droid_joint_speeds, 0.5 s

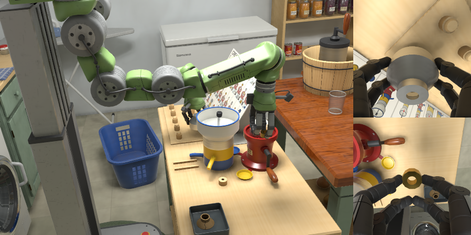R joints 4 15 59 34 122 145 -147, 580 -229 261, -7 1 -100, -7 -100 0, 26, tips 19 -21 147, 18 21 146, -18 7 142, -18 -7 142. L joints -1 -15 29 85 136 112 99, 451 224 78, 12 12 -98, -71 71 0, 66, tips 19 41 147, 18 -40 147, -18 -40 147, -18 42 147. Torso joints 765. Base. Camera 222 -1206 856, 8 88 -46, 99 -13 -7

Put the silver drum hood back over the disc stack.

[0.00, 0.00, 0.00, 0.00, 0.00, 0.00, 0.00, 0.92, 0.000, 0.000, 0.000, 0.000, 0.000, 0.000, 0.000, 0.000, 0.000, 0.000, 0.000, 0.000, 0.03, -0.05, 0.38, 0.05, -0.15, 0.46, -1.05, 0.60, 0.000, 0.000, 0.000, 0.000, 0.000, 0.000, 0.000, 0.000, 0.000, 0.000, 0.000, 0.000, 0.000, 0.000, 0.000, 0.000]
